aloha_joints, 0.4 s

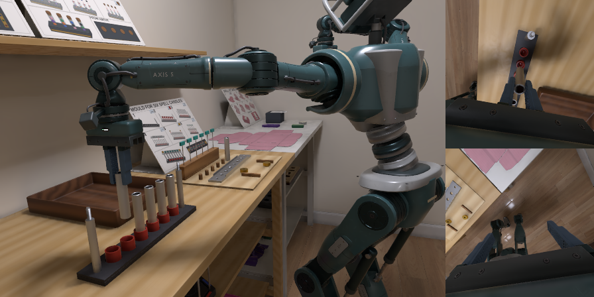R joints 143 49 -113 111 -52 97 -123, 361 -208 343, 0 0 -100, 0 -100 0, 110. L joints 63 106 -69 45 98 -92 -120, 128 800 174, -1 0 -100, 87 49 -1, 21. Torso joints 379. Base. Camera -528 1016 377, 78 -58 -23, -60 -80 -5
[1.099, 1.849, -1.200, 0.790, 1.710, -1.601, -2.089, 0.19, 2.499, 0.848, -1.966, 1.932, -0.910, 1.685, -2.142, 1.00, 0.379, 0.000, 0.000, 0.000]

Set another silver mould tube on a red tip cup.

[1.139, 1.839, -1.359, 0.797, 1.785, -1.505, -2.093, 0.09, 2.499, 0.847, -1.966, 1.932, -0.911, 1.685, -2.141, 1.00, 0.379, 0.000, 0.000, 0.000]
